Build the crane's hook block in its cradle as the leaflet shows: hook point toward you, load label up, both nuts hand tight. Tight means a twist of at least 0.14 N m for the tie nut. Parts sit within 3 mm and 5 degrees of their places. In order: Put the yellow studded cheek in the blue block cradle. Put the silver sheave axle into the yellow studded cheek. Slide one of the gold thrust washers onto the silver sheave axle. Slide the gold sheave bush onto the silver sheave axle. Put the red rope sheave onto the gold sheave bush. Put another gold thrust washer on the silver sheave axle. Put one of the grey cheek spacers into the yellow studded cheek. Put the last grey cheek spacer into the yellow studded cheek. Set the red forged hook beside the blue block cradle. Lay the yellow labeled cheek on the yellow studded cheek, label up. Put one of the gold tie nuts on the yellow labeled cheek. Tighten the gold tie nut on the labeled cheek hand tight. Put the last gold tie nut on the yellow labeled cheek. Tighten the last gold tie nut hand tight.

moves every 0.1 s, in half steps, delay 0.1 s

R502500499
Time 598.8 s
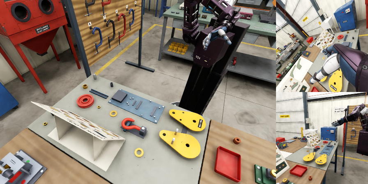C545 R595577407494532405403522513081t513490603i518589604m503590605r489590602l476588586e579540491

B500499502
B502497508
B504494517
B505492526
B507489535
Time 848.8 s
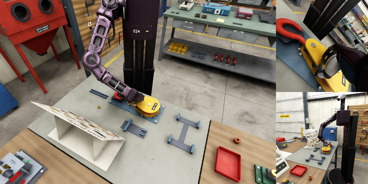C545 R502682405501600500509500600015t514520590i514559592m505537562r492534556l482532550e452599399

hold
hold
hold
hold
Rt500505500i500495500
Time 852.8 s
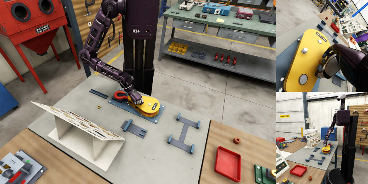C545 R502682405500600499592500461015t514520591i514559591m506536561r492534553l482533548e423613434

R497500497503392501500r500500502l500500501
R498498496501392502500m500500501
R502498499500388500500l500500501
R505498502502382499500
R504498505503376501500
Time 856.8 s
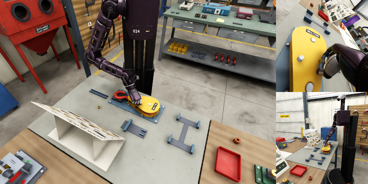C545 R502682405501600501537500407007t514525591i515552592m506538552r492535547l482535543e437627462

R499500503499580503500
R499500503499536503500
hold
hold
R501500502498498501500t500508496i502491495
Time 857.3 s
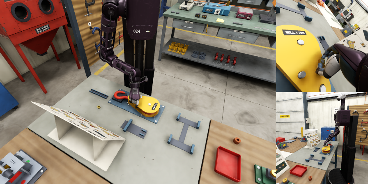C545 R501682405500600500502500400007t516525590i515553592m506538552r491536547l482535543e449630472

R501500502498496501500t500503499i501496499
R501500502500492500500t500499500i500501500
R501500502501484502500t499497500i499503500
R503500501501444502500t499494501i499505500
R504500498500404500500t499495500i499505499m500499504r500500501l500500502e394464410
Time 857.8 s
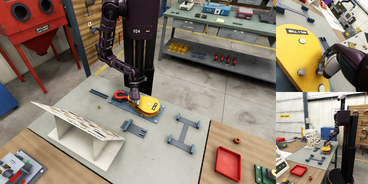C545 R501682405499600500520500402012t515522591i514557592m506538552r491536547l482535543e443629468

R503500497500380500500i499504499m500499505r500498505l501498504
R501502497502376499500i500502500m500500505r500499504l501497504
R502500499502376499500i500499500m500500505r501498504l500498504
R502498499502380499500i500499500m500500504r501499503l500500502
R500498500502392499500m500499504l500500502
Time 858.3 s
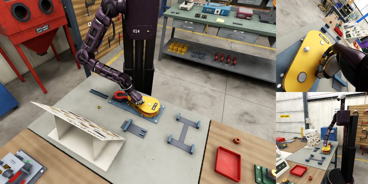C545 R502682405499600499596500470016t515519590i514559591m506537560r492533553l482533548e423612433

R497498497502400499500r500500502
R496500495503402501500r499500502l500500501
R500498496503398501500
R504498500502392499500
R506496504502384499500
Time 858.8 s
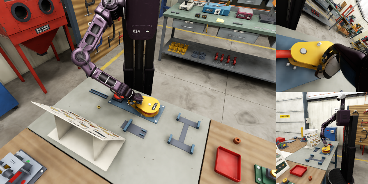C545 R501682405500600499583501556016t515519590i514559591m506536562r491533555l482533550e434599407

R505498502502378499500
R505498502501376502500
R503498503501382502500e599494465
R503498501501422502500
R502498499501468502500
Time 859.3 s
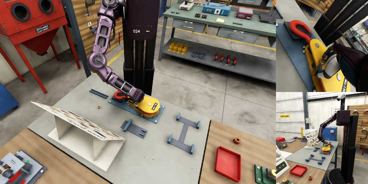C545 R502682405501600500499500600016t515519590i514559591m506536562r491533555l482533550e455599399

hold
hold
hold
hold
R503500501500506500500t500505500i501495500
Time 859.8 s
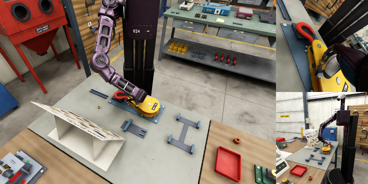C545 R502682405500600500498500600016t515519590i514559591m506536562r491533555l482533550e456599399

R503500501500512500500
R501498502500512500500i501495500
R501498502500508500500t500502500i500496500
R502500504500508500500t500499500i500499500
R503500503500518500500t501507496i502491495m500500499r500501499
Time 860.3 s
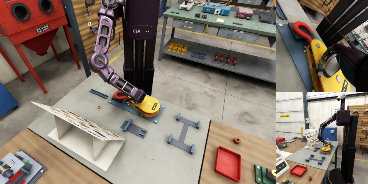C545 R502682405500600500507500600009t514523591i515553592m506536562r491533555l482533550e454599399

R503500501498556501500t502518491i504483489m500500497r500500498l501500498
R503500501498594501500t503524486i505478484r500500497e423502525
R500500500500616500500t502522487i504479485m500500497
R500500500500622500500t503523487i505478486m500500497r500500498l501500498e409498542
R500500500500616500500t502521488i504479487r500500498
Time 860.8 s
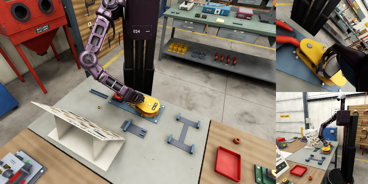C545 R502682405499600500575501566006t515525590i515552591m506536558r491533552l482533547e436600406

R501500502499608498500t502519489i504481488m500500497r500500498l500500498e429512557
R502500504501606497500t501516491i503483490r500500498l500500498e435546597
R502500504501606497500t501513493i503485492m500500497r500500498e450570629
R502500504500608500500t500511494i502488493r500501498l500501498
R502500504498616501500t500509495i502490494m500501498
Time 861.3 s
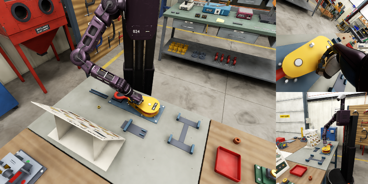C545 R502682405500600501597500477007t515525591i515552592m506536554r492533549l482533544e423611431

R501500502498620501500t501508496i502491495r500501499
R500500500498624501500m500501499r500501499l500501499
R498500501499624503500
R499500503499624503500t501509496r500501499
R499500503499602503500r500501499
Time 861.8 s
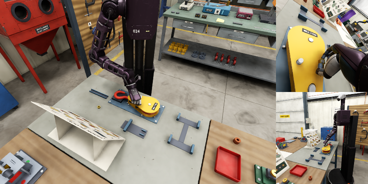C545 R501682405501600501526500403007t515525590i515552592m506538553r492535547l482535543e442629469

R500500504499556503500i501490495
R499500503i502489494r500501500
Rt500509496
hold
Rt500505498i501494497
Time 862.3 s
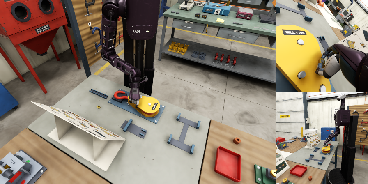C545 R501682405500600500502500400007t515525591i516552592m506538553r492536547l482535543e451630475

R501500502501498502500t500501500i500499500
R501500502500494500500t500498500i499502500
R501500502500492500500t499496500i499504500
R501500502500470500500t499494499i499506499m500500502r500499501l500500501
R504500498500426500500t499496500i499506499m500500505r500499504l500499503e410480434
R504500498500390500500t499499500i499503499m500498506r500499503
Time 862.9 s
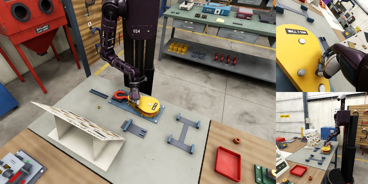C545 R501682405500600500518500402015t515520590i514558592m506538554r492535548l482535543e442628469

R501502497500378500500m500499506r500498503l501499504
R502500499502376499500i500499500m500500504r500498503l500500503
R502500499503374501500m500501503
R502500499503380501500r500500502l500500501
R498500496502388499500r500501503l501499502
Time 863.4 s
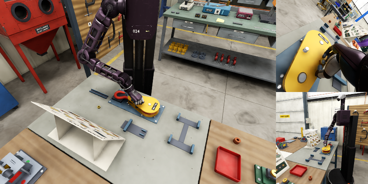C545 R502682405499600499598500479015t514520590i514559591m506537562r492533553l482534548e423612431

R496498495502394499500
R498498496503390501500
R502498499503384501500
R505498502502378499500
R504498505502376499500
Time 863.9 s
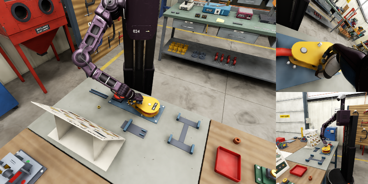C545 R501682405500600499578501563015t514520590i514559591m506537562r492534556l482533550e436602408

R503498503502376499500
R503498503501380502500e606476449
R503498501501418502500
hold
hold
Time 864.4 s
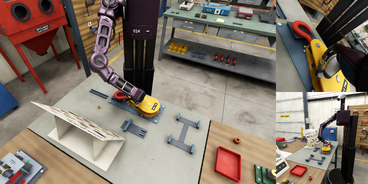C545 R502682405501600500499500600015t514520590i514559591m506537562r492534556l482533550e455599399

hold
hold
hold
R503498501498502501500t501505500i501495500e501492493
R503498501498504501500e497494495
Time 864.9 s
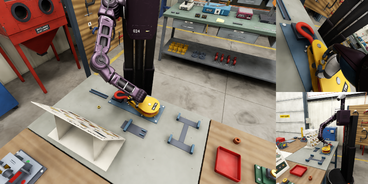C545 R502682405501600500499500600015t514520590i514559591m506537562r492534556l482533550e455598398

R503500501500506500500i500495500e497498499
R501500502502506499500t500502500i500496500
R501500502500508500500t500503498i501495498m500500499r500500499l500500499
R501500502500518500500t501513493i503486492m500500498r500500497l500500498
R501500502500556500500t503522487i505480485m500500497
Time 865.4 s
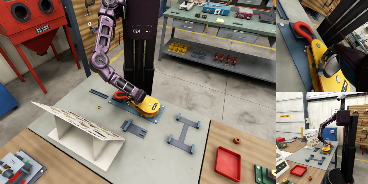C545 R502682405501600500505500600008t514525590i515553591m506537561r492534555l482533549e454598399

R501500502500596500500t503522487i504479485r500500498l500500498
R500500500500618500500t503523486i504478485m500500497r500500498l501500498e406502535
R500500500500620500500t502522487i504479486r500500498
R500500500500614500500t502520489i504480487m500500497r500500498l500500498
R501500502500610500500t502518490i504481488r500500498l500500498
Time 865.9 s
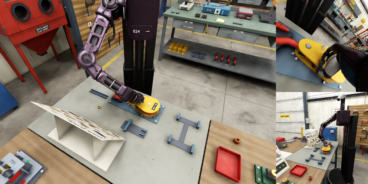C545 R502682405500600500580500560006t515526590i515553592m506537557r492534551l483533546e433599407

R502500504502602499500t502516491i503483490m500500498r499500498e438530575
R503500503501598497500t501514492i503484491m500500498r499500498l500501498e444568621
R502500504500600500500t501513493i503487492m500500498r500501498
R502500504498610501500t501512494i502488493m500500498
R502500504498620501500t501511495i500489494m500501498r500501499l500501499
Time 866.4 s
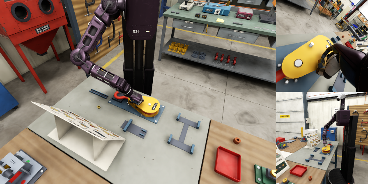C545 R502682404500600501597500474007t514525590i518552592m506537554r492534548l482534544e423613434

R501498502498624501500t502510495
R500498500498624501500r499501499
R498498501498626501500
R499500503498614501500
R499500503499574503500
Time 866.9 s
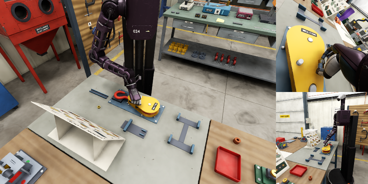C545 R501682405501600501523500403007t515525590i515552592m506538552r491535547l482535543e445629470

R499500503t501510496i501490494r500501500
hold
Ri502489494
Rt500507497i501492496
R501498502500498500500t500502499i501497499
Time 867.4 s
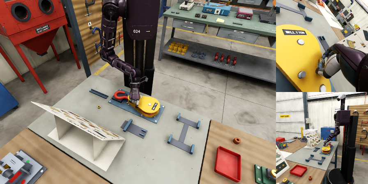C545 R501682405500600500502500400007t516525590i515553592m506538552r491536547l482535543e450630473

R501498502500496500500t500498500i500501500
R500500500500492500500t499496500i499503500
R500500500498480501500t499494500i499506500r500499500
R502500499500440500500t499496500m500499504r500500501l501498502
R504500498500400500500t499498500i500503499m500498506r500497503l500498504
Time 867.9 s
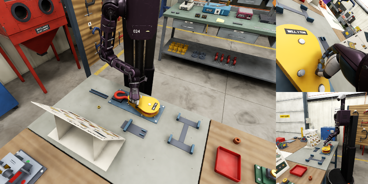C545 R501682405500600500514500401015t515521590i514558592m506538552r491536547l482535543e443629469

R503500497500380500500m500499507r500499505e383444371
R502500499502376499500m500500505r500499503
R502500499502376499500m500500504r500500502l501500501
R502500499502378499500r500500502l501500501
R499500498502384499500l501500501
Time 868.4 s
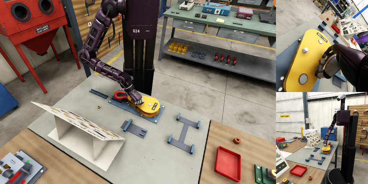C545 R502682405500600499593500463015t514520590i514559591m506536561r491534552l482533547e423612433

R496498495503392501500r500500502l500500501e526424362
R497498495501394502500r500500502l500500501
R503498501502390499500l500500501
R505496502502384499500l500500501
R506496504502380499500r500500501l500500501
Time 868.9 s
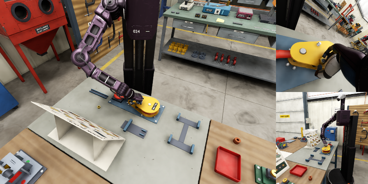C545 R501682405500600499583501556015t514520590i514559591m506536562r492534555l482533549e435601408

R505498502503376501500
R503500503501374502500e607486450
R503498501501400502500e590476456
R502496499501448502500
R501498502501484502500
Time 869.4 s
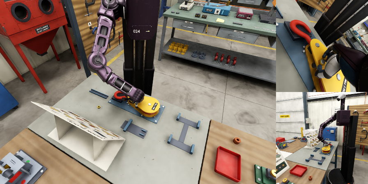C545 R502682405501600500501500600015t514520590i514559591m506536562r492534556l482533550e455599398

hold
R501500502
R503500501500502500500t500505500i500496500
R503500501500506500500
R503500501500508500500i500496500
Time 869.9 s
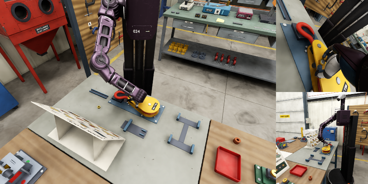C545 R502682405501600500499500600012t514522590i514557591m506536562r492534556l482533550e455599398

R501500502498508501500i500496500
R501500502498508501500t500497500i500500501
R501498502500510500500t500505497i501494497m500500499r500500499
R503500501500534500500t502517491i504483490m500500498r500500497l501501498
R503500501500576500500t503526485i505477483m500500497e440502519
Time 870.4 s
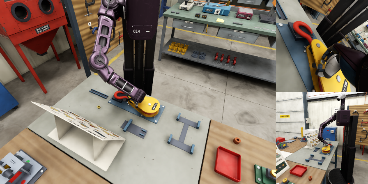C545 R502682405500600500514500599007t515525589i515553590m506536561r492534554l482533549e452599399

R503500501500610500500i505478484m500500497
R500500500500622500500t503525485i505477484m500500497r500500498l500500498
R500500500500618500500t503524486i505477485m500500497r500500498e416496541
R500502500500610500500t503522487i504478486r500500498l500500498
R503502501502604499500t503520488i504480487m500500497r500500498l500501498e438516557
